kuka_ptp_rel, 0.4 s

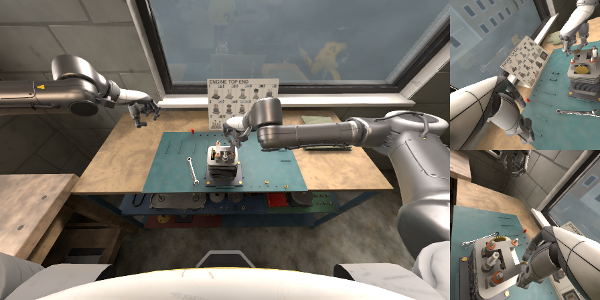R joints 65 51 -74 130 42 -63 58, 553 -26 210, 3 2 -100, 74 68 4, 2, tips 17 36 122, 20 61 121, 7 48 68, -11 46 60. L joints 85 89 -89 129 77 -40 31, 580 288 297, 0 0 -100, -81 58 0, 13, tips 16 -30 123, 18 -72 124, 7 -47 80, -11 -44 71. Torso joints 825. Base. Head 0 50. Camera 131 3 669, 64 0 -77, 0 -100 0

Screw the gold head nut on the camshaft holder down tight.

R: PTP_REL {A1 0.05, A2 -0.21, A3 0.02, A4 0.15, A5 -0.13, A6 -0.37, A7 0.18}
R: GRIP(12.2)
R: SET_thumb({thumb_x 0.6, thumb_y -2.6, thumb_z 0.1})
R: SET_index({index_x -2.3, index_y 11.5, index_z 2.3})
R: SET_middle({middle_x 0.0, middle_y -0.6, middle_z 9.9})
R: SET_ring({ring_x 0.0, ring_y -2.7, ring_z 9.6})
L: PTP_REL {A1 -0.07, A2 0.34, A3 -0.01, A4 0.17, A5 0.07, A6 0.18, A7 -0.19}
L: GRIP(12.9)
SET_base({forward 0.1, left -0.1, turn_left -0.04})
